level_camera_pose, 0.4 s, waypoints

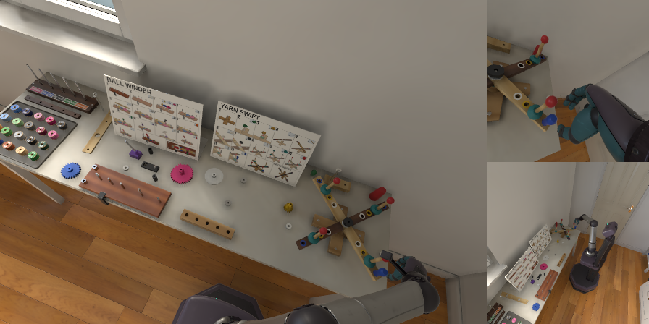R 591 867 120, 3 100 2, 81 -4 58, 40, tips 15 19 124, 24 74 125, 7 74 125, -10 40 66, -21 39 60. Base. Camera 1058, 9 86 50, 100 -10 0
R648717280503600502581496558040t500500500i500500500m500500500r500500500l500500500 B500500500

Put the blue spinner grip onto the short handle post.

R642700264503600502581496558040r500501500 B501500500
